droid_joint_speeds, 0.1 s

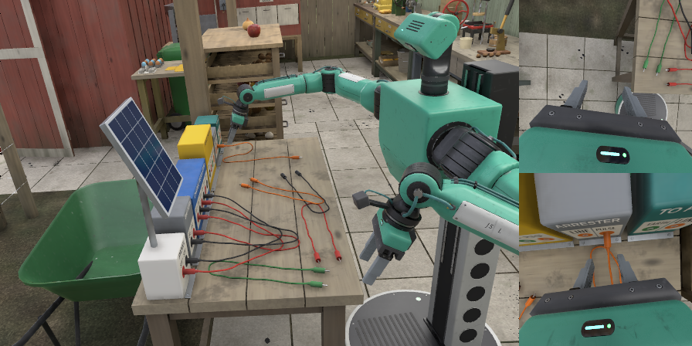R joints 89 79 -91 84 86 -63 9, 627 -631 934, 41 -2 -91, -5 -100 0, 45. L joints 129 105 -107 135 90 -87 17, 396 448 1034, 41 -10 -91, -25 -97 0, 66. Torso joints 585. Base. Camera 661 1137 1610, -8 -90 -44, -99 12 -8

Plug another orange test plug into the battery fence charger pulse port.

[-0.05, 0.15, 0.08, 0.10, 0.32, -0.02, -0.83, 0.40, 0.00, 0.00, 0.00, 0.00, 0.00, 0.00, 0.00, 0.40, 0.000, 0.000, 0.000, 0.00]
